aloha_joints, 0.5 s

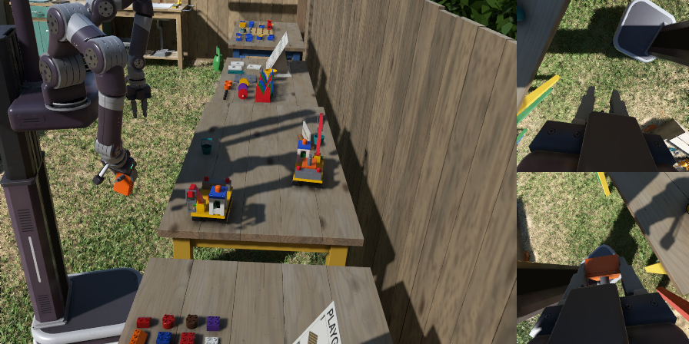R joints 52 27 75 94 -111 -33 -1, 207 -192 940, 15 63 -76, 85 -48 -23, 56. L joints 20 44 13 139 0 -15 -98, 269 266 982, -1 0 -100, -98 -22 1, 30. Torso joints 880. Base. Camera 272 -1629 1677, 24 85 -46, 97 -25 4
[0.354, 0.767, 0.222, 2.422, 0.004, -0.265, -1.707, 0.32, 0.906, 0.463, 1.301, 1.642, -1.937, -0.571, -0.020, 0.59, 0.880, 0.000, 0.000, 0.000]

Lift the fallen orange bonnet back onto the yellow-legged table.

[0.354, 0.762, 0.220, 2.425, 0.004, -0.262, -1.707, 0.32, 0.752, 0.335, 1.376, 1.642, -1.383, -0.636, 0.288, 0.49, 0.878, 0.000, 0.000, 0.000]
